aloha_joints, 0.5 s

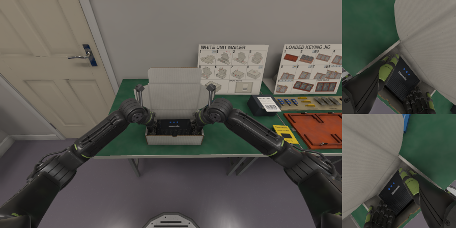R joints 46 35 -53 107 52 -73 142, 513 -45 98, 23 87 -44, 34 -50 -80, 29, tips 56 104 74, 27 143 97, 5 151 103, -17 144 98, -39 122 85. L joints 42 26 -48 105 45 -78 141, 513 11 96, 22 -87 -45, -34 -50 80, 29, tips 55 -104 74, 27 -143 97, 4 -153 103, -18 -145 98, -40 -123 85. Torso joints 446. Base. Head 0 47. Camera 103 0 585, 68 0 -73, 0 -100 0
[0.736, 0.457, -0.845, 1.829, 0.794, -1.368, 2.458, 0.31, 0.055, -0.104, 0.074, 0.027, -0.143, 0.097, 0.004, -0.153, 0.103, -0.018, -0.145, 0.098, -0.040, -0.123, 0.085, 0.800, 0.605, -0.929, 1.860, 0.902, -1.269, 2.481, 0.30, 0.056, 0.104, 0.074, 0.027, 0.143, 0.097, 0.005, 0.151, 0.103, -0.017, 0.144, 0.098, -0.039, 0.122, 0.085, 0.446, 0.000, 0.000, 0.000, -0.001, 0.819]

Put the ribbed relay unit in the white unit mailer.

[0.838, 0.366, -0.918, 1.724, 0.772, -1.524, 2.473, 0.25, 0.055, -0.104, 0.074, 0.027, -0.144, 0.096, 0.005, -0.142, 0.114, -0.018, -0.140, 0.103, -0.039, -0.123, 0.085, 0.899, 0.501, -1.000, 1.770, 0.872, -1.442, 2.515, 0.26, 0.056, 0.104, 0.074, 0.027, 0.144, 0.097, 0.005, 0.144, 0.112, -0.017, 0.140, 0.102, -0.040, 0.123, 0.085, 0.446, 0.000, 0.000, 0.000, -0.001, 0.819]
